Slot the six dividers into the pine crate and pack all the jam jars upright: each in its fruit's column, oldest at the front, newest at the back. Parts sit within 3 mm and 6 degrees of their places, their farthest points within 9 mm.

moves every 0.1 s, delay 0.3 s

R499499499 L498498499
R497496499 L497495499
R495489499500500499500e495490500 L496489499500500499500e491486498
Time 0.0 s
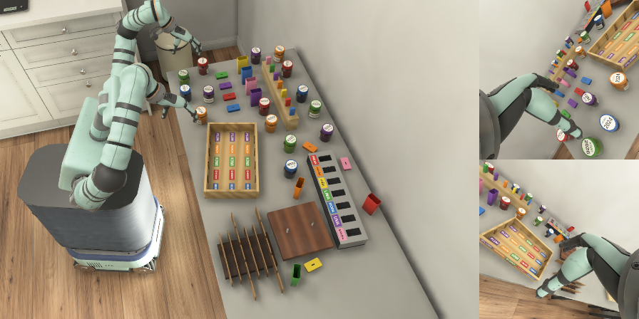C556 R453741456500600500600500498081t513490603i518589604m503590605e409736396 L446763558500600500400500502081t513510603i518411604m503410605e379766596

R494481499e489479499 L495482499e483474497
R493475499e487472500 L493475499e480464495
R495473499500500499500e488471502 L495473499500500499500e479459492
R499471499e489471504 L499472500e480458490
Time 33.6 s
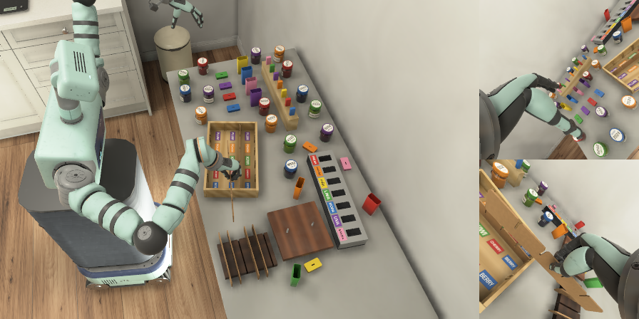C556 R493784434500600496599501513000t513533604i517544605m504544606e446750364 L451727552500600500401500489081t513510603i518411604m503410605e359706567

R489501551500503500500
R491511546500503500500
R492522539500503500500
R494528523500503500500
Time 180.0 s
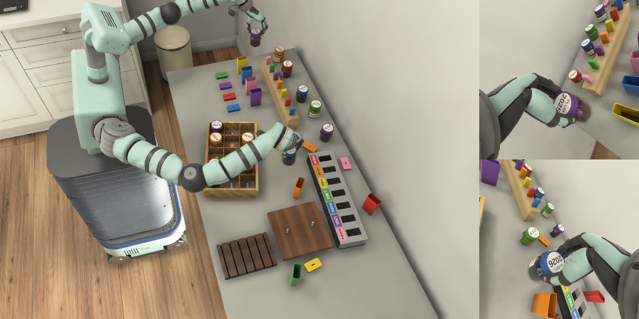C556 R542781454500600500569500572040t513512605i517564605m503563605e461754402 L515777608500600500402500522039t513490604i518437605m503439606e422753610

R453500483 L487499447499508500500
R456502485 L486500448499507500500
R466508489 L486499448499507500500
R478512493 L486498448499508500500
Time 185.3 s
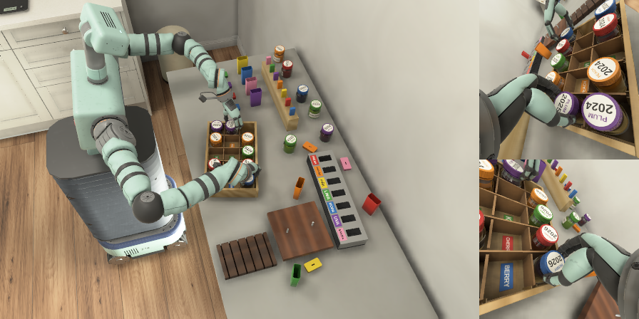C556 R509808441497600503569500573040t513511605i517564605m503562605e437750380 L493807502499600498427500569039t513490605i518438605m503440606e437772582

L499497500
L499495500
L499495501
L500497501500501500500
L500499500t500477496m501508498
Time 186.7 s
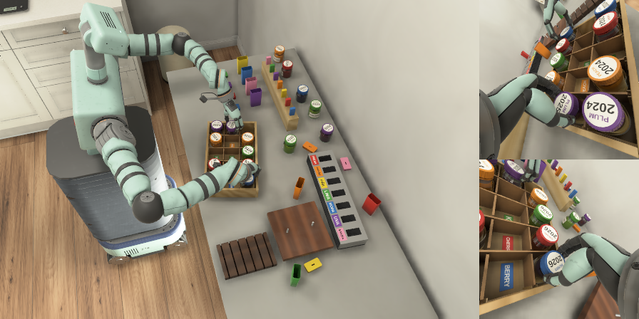C556 R509808441497600503569500573040t513511605i517564605m503562605e437750380 L493808502498600498428500569040t512491605i517437606m504439606e437772581

Rt500498500i500503500m500503500 Lt500502500i500497500m500497500
Rt500493500i500508500m500510500 Lt500507500i500491500m500488500
Rt500489500i500513500m500514500 Lt500511500i500486500m500484500
Rt500490500i500512500m500514500 Lt500511499i500486499m500484499
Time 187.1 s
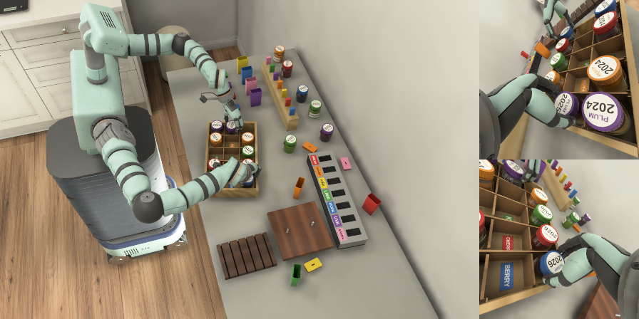C556 R509808441497600503569500573045t513508605i517567606m503565606e437750380 L493808502498600498428500569045t513493605i517435606m504437606e437772581

Lt500505500
Li500496500m500496499
Lt500499500
hold
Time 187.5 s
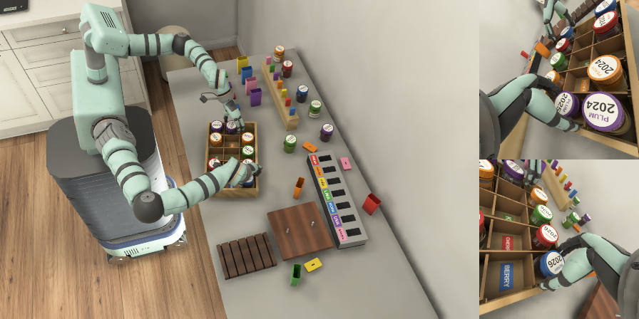C556 R509808441497600503569500573069t513498605i517580606m503579606e437750380 L493808502498600498428500569071t513504605i517421605m504420606e437772581

hold
R499495501 L498494501
R499488501 L498488501
R499478506500498500500 L500477503500498500500
R499469514500494500500 L501466506500495500500
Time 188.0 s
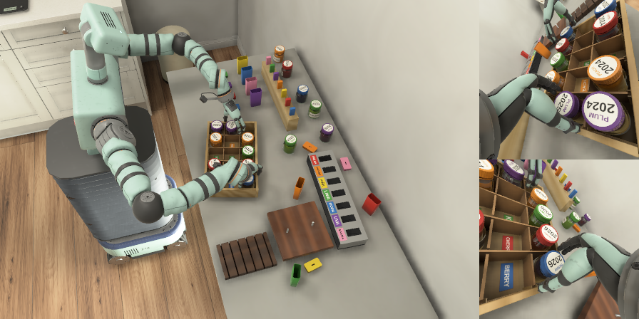C556 R509808441497600503569500573072t513496605i517581606m503581606e437750380 L493808502498600498428500569072t513503605i517418606m504418605e437772581

R500469525500490499500 L505463517500492500500
R501478538499485499500e527513515 L511468532500489500500
R502487547499482500500e533517521 L516478543500487500500
R502494551500482500500 L519490548501486500500
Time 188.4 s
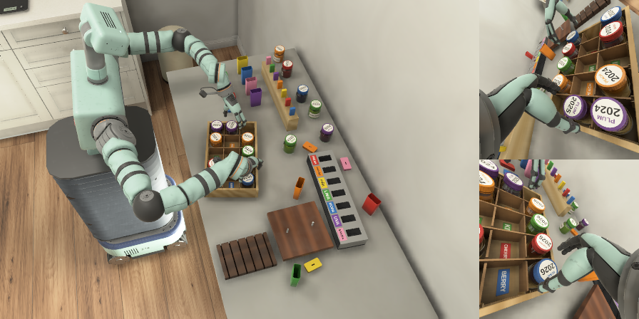C556 R510798445497600503564500577072t513496605i517581606m503581606e440750382 L494797504498600498424500565072t513503604i517418606m504418605e438763583

R502497551500482499500 L519497550501486500500
R501499550500482499500 L518499550501486499500
R501498551501482499500 L519498550501486499500
R502498551501482499500 L518498550500486500500
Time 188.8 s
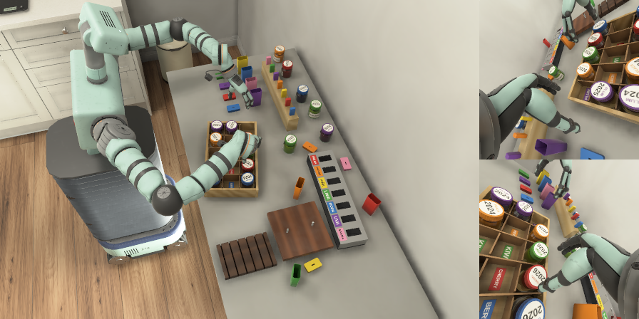C556 R510794465497600501542500591072t513496605i517581606m503581606e454757393 L501790523498600499413499549072t513503604i517418606m504418605e434759592

R502498550500482499500 L518498550500486500500
R501498550500482498500 L519498550501486499500
R501498551500482498500 L519498549501486499500
R501498550500482499500 L518498549501487499500
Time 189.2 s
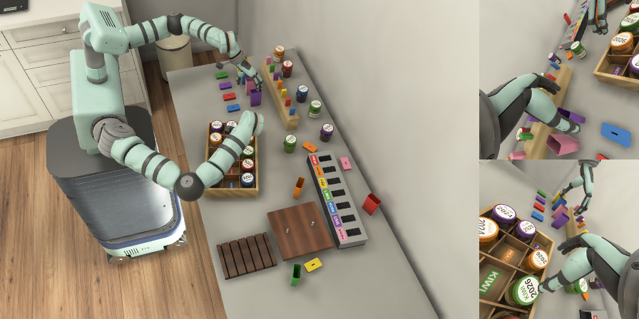C556 R511794488497600501515500599072t513496605i517581606m503581606e467763411 L510790546499600498404499529072t513503604i517418606m504418605e430759599

R501498550500482499500 L518499549501487500500
R502498550501483499500 L519499549501486500500
R501498545501484499500 L519498549501486499500
R500498536500487498500 L518498548501486499500
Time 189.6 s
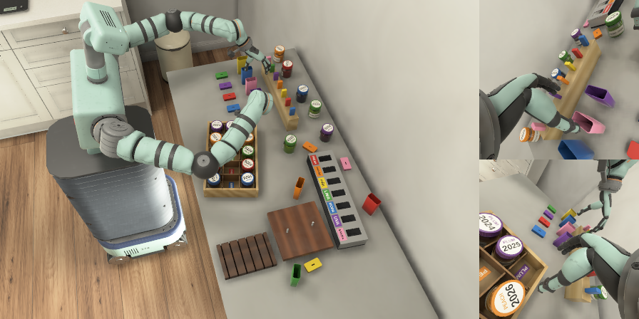C556 R512794510498600500486500599072t513496605i517581606m503581606e474764435 L518789568499600499400500509072t513503604i517418606m504418605e429758601

R500498523500492498500 L516498542501488499500
R499498509 L513498533501490499500
L508497521501493499500
hold
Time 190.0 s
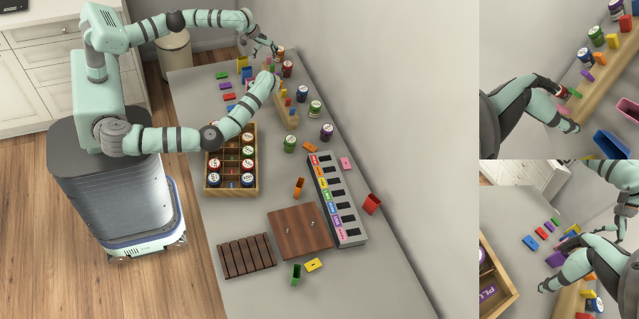C556 R513793529500600500465500594072t513497605i517581606m503581606e474762457 L527790590499600499401499488072t513503604i517418606m504418605e431756597

R499499498500500500500 L499498499
hold
hold
R498498499
